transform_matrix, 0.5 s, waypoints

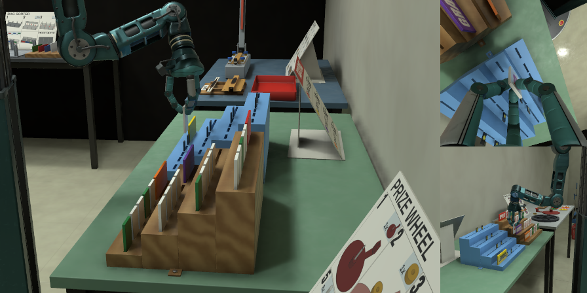R 373 -23 178, 1 3 -100, -18 98 3, 8, tips 0 -13 152, 11 6 151, -10 6 152. Base. Camera 143 -1437 519, 21 93 -30, 97 -22 -1
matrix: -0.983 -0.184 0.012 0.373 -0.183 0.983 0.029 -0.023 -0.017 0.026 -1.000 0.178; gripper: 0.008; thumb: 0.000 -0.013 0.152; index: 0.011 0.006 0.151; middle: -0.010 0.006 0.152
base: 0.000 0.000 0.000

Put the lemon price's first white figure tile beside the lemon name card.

matrix: -0.983 -0.184 0.011 0.399 -0.183 0.982 0.040 0.123 -0.019 0.037 -0.999 0.129; gripper: 0.000; thumb: 0.000 -0.009 0.151; index: 0.003 0.002 0.147; middle: -0.005 0.003 0.150
